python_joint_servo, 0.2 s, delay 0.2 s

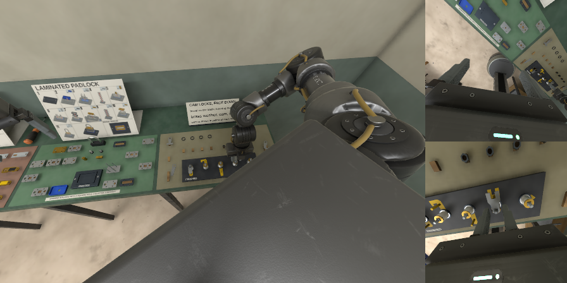R joints 70 53 -116 125 -60 -33 4, 310 -328 63, 0 0 -100, -46 -89 0, 27. L joints 124 25 -121 96 -72 29 158, 550 228 406, 0 0 -100, 0 -100 0, 110. Torso joints 915. Head -36 58. Camera 107 -41 744, 43 -31 -85, -58 -81 0
right.servo_j([1.227, 0.924, -2.025, 2.189, -1.049, -0.574, 0.062])
right.gripper.move(0.027)
left.servo_j([2.162, 0.431, -2.108, 1.676, -1.250, 0.502, 2.751])
left.gripper.move(0.110)
torso.move(0.915)
head.move(-0.624, 1.007)

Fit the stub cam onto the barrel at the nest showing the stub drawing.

right.servo_j([1.331, 1.003, -2.039, 2.044, -1.007, -0.403, -0.539])
right.gripper.move(0.028)
left.servo_j([2.159, 0.431, -2.109, 1.676, -1.248, 0.498, 2.752])
torso.move(0.917)
head.move(-0.622, 1.007)
